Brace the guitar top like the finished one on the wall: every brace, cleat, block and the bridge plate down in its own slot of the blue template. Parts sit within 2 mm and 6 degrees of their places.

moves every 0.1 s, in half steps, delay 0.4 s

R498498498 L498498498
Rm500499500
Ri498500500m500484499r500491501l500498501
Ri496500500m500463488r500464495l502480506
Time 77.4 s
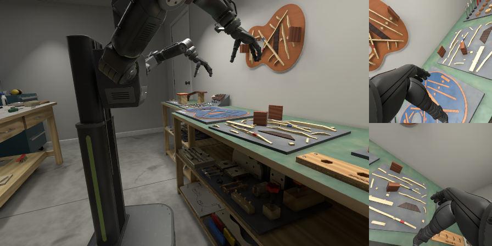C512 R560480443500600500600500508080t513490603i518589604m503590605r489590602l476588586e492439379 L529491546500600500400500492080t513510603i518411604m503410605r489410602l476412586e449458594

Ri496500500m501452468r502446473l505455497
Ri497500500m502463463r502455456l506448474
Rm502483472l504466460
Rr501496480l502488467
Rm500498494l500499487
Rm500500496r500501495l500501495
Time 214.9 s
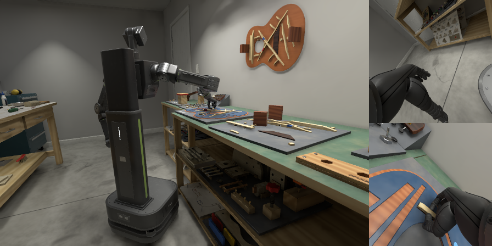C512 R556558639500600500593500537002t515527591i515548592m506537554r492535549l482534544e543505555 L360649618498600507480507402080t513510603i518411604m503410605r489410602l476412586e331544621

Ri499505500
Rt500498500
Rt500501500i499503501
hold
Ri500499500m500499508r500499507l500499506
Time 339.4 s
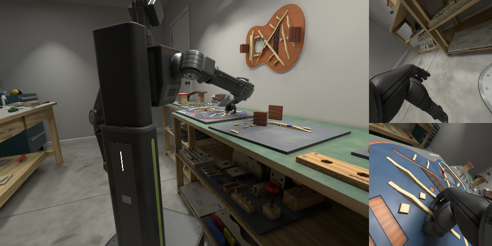C512 R578558570499600499436500577006t515525590i515550591m505537554r491535548l482535543e571511485 L402649514498600507478507403080t513510603i518411604m503410605r489410602l476412586e373544518

Rt500503499i500499499m500499507r500499507l500498506
Rt500504499i500497499m500500503r500500503l500499503
Rm500500498r500500498l501500498
Rt500502499r500500498
Rt500502500m500500497r500500498l501501498
Rt500501500r500500498l500500498
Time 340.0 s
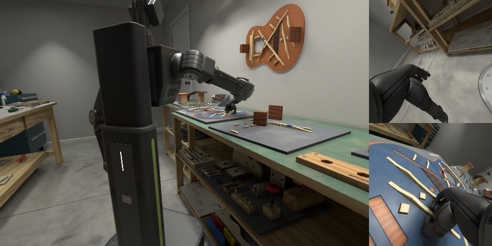C512 R578558570499600499437500577008t515523590i515552591m505536560r491534553l482533548e571511485 L402649514498600507478507403080t513510603i518411604m503410605r489410602l476412586e373544518

Rt500499501i499504502m500500505r500500504l500499504
Ri499505502m500500505l500499504
Ri499506502m500500503
Ri499505502m500500502
hold
hold
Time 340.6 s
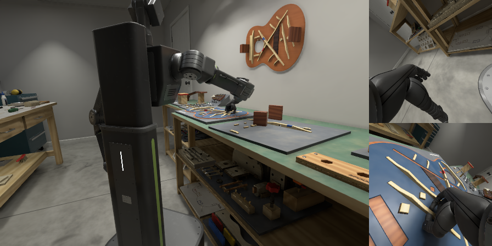C512 R578558570499600499437500577003t515527589i515550590m506536557r492534551l482533546e571511484 L402649514498600507478507403080t513510603i518411604m503410605r489410602l476412586e373544518

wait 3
R500480498
R504460494500504500500i500503502
R524448476500522500500i500500501
R546446456500544500500i500498499
R567454437500562500500i500497499
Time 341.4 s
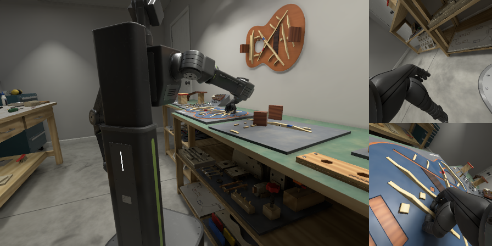C512 R578558570499600499437500577007t515526590i515554591m506536562r492534555l482533550e571511484 L402649514498600507478507403080t513510603i518411604m503410605r489410602l476412586e373544518

R580460428502572500500
R585466423502576500500e539472395
R585468423502576500500
R585468423500576500500
R585470423500578500500
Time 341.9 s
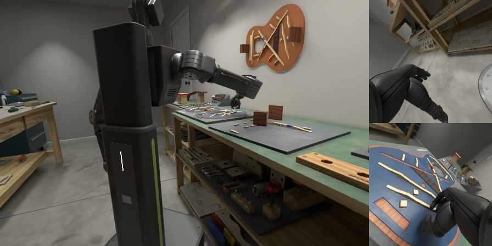C512 R586548563499600499459500591007t515525590i515554592m506536562r492534555l482533550e577509474 L402649514498600507478507403080t513510603i518411604m503410605r489410602l476412586e373544518

R587470423500578500500
R587468423500578498500
R587470423500578498500
R585470425500578498500
R582472427500576500500
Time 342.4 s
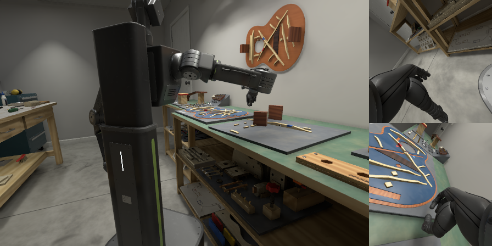C512 R605542547499600500514500599007t515525590i515553592m506536562r492534555l482533550e583503453 L402649514498600507478507403080t513510603i518411604m503410605r489410602l476412586e373544518

R576474430500572500500
R567482439500562500500
R556492449498552498500
R539508465498536498500
R522518478498522500500
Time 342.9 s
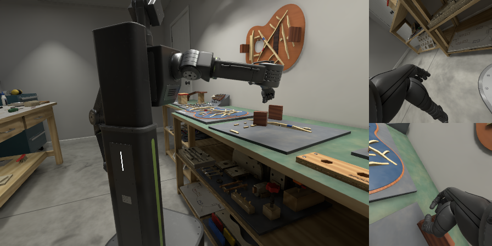C512 R623536531500600501565500576007t515525590i515553592m506536562r492534555l482533550e585497442 L402649514498600507478507403080t513510603i518411604m503410605r489410602l476412586e373544518

R509518489500512500500
hold
hold
hold
hold
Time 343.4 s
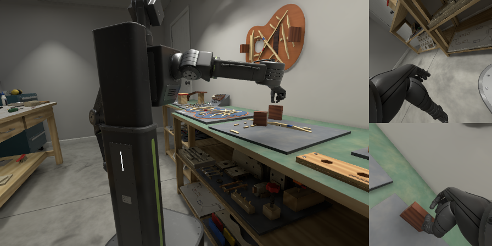C512 R633537522500600500585500553007t515525590i515553592m506536562r492534555l482533550e585495439 L402649514498600507478507403080t513510603i518411604m503410605r489410602l476412586e373544518

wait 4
R498498500
hold
hold
R496500500t499495500i499505499
R496504500
R496508500
R496512500i500501500
R498518498
R498522498
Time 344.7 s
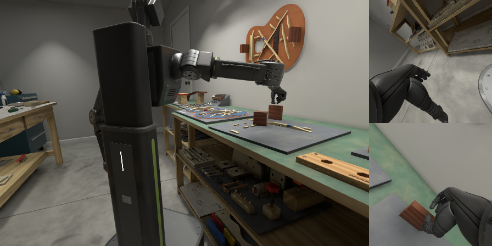C512 R633538522500600500586500551008t515525590i515554592m506536562r492534555l482533550e584496439 L402649514498600507478507403080t513510603i518411604m503410605r489410602l476412586e373544518

R498520498
R498514500
hold
hold
hold
